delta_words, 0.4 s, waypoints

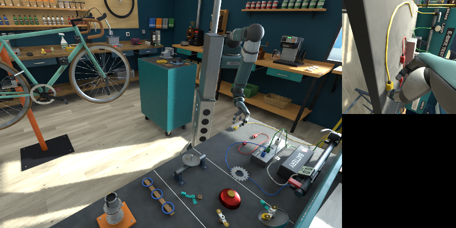R 427 567 905, -56 64 -53, 69 0 -73, 16, tips 15 25 124, 16 69 125, 6 43 74. Base. Camera 597, 1 49 87, 100 -2 0

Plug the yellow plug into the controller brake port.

R left 10 down 18 near 18 cw 1 open 1t500500500i500500500m500500500 B500500500
